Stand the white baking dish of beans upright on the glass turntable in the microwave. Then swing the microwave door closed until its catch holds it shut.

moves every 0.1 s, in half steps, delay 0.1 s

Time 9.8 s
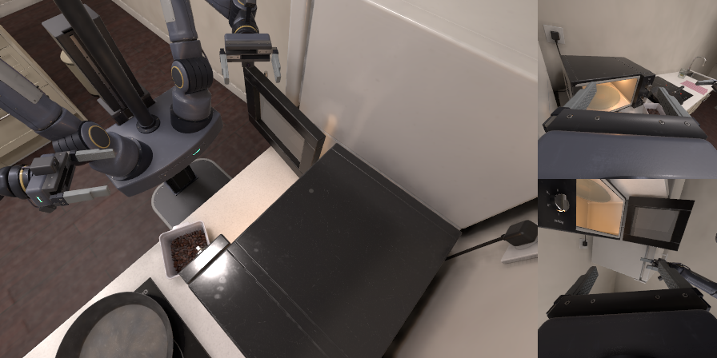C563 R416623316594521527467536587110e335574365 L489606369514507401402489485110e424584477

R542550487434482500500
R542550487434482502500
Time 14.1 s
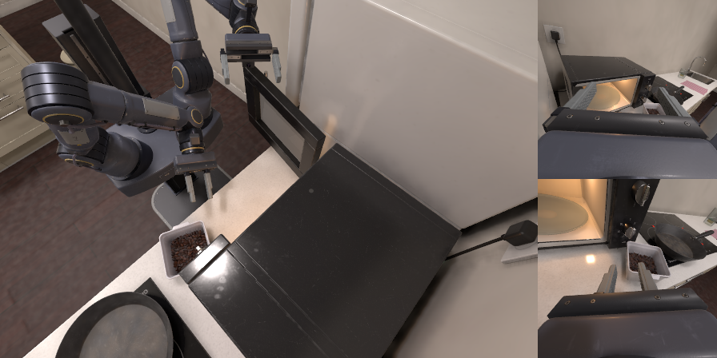C563 R451668318519540410412466466038e404585335 L490607369514507401402489485110e424584477

R501528460
R506536446
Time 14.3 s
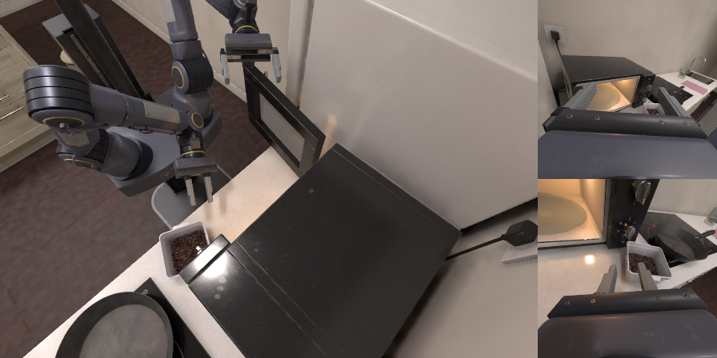C563 R451671314519540410412466466038e405586334 L490607369514507401402489485110e424584477

R506540440
R506538444
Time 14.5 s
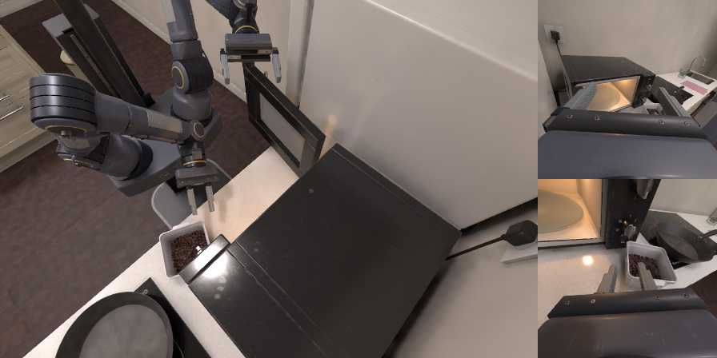C563 R452675308519540410412466466038e407588331 L490607369514507401402489485110e424584477

R504534450
R504530454
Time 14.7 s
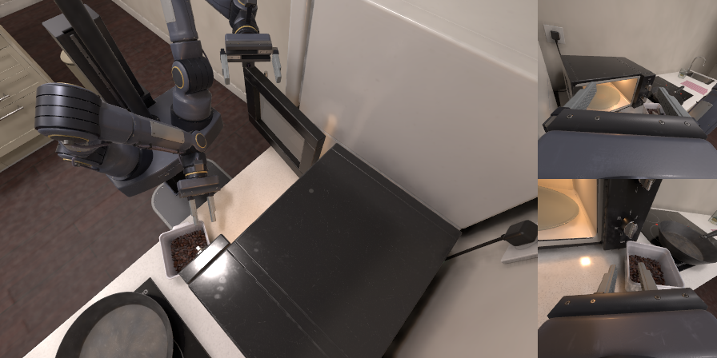C563 R453679302519539410412466466038e408591328 L490607369514507401402489485110e424584477

R503526460
R501522466500502500462
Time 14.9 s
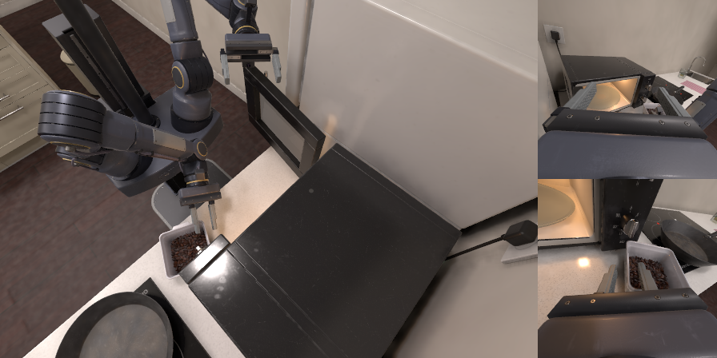C563 R453681299519539410412466466038e409591327 L490607369514507401402489485110e424584477

R501516474
R501510480
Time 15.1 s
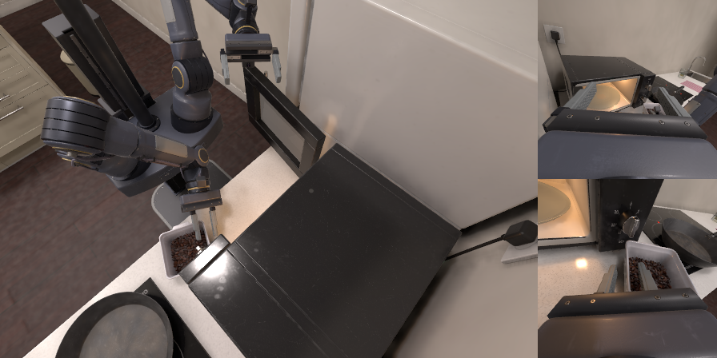C563 R454684295518540410412466467038e410594324 L490607368514507401402489485110e424584477

R500506490
hold
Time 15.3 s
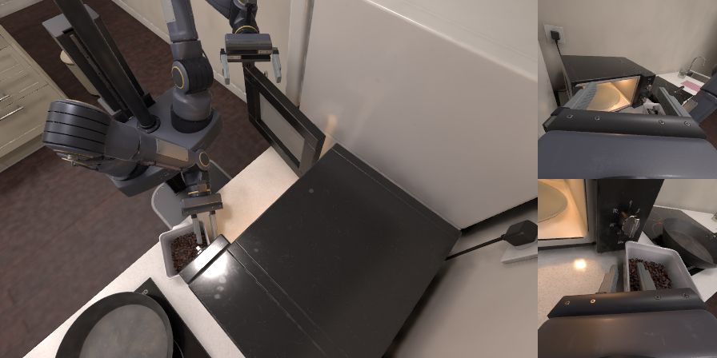C563 R454685293518539410412466467027e410594324 L490607368514507401402489485110e424584477

hold
hold
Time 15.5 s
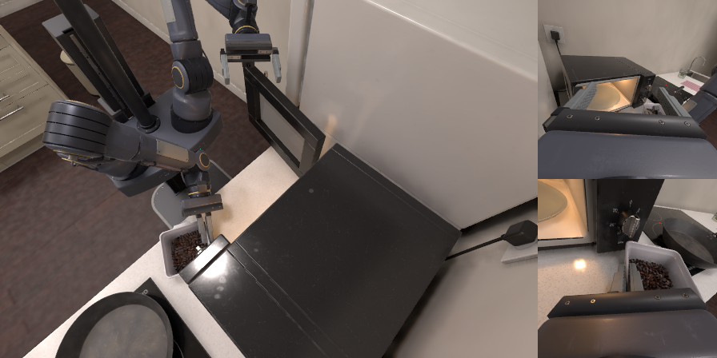C563 R454685293518540410412466467007e410594324 L490607368514507401402489485110e424584477

hold
hold
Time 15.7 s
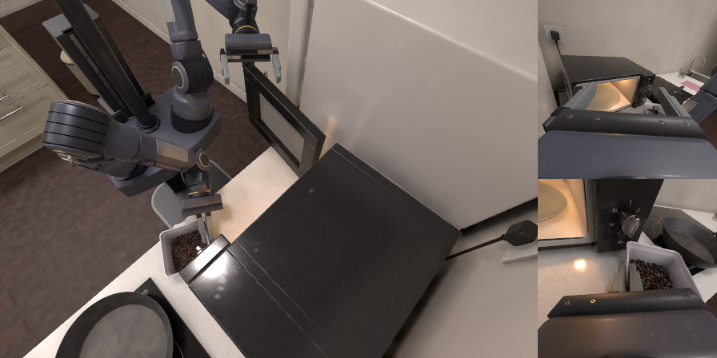C563 R454685293518540410412466467007e410594324 L490607368514507401402489485110e424584477

hold
R492496508
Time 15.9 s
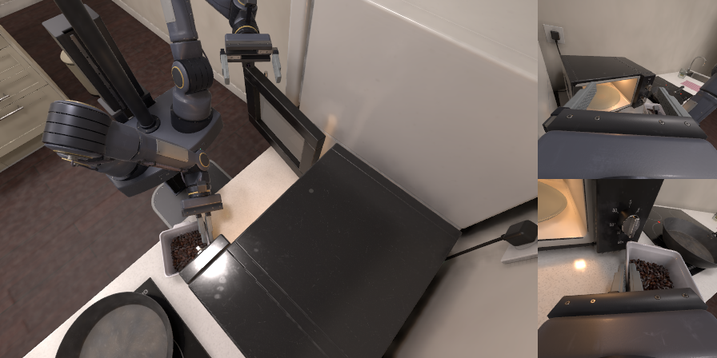C563 R454685293518539410412467467007e410594324 L490607368514507401402489485110e424584477

R485492516
R475490525
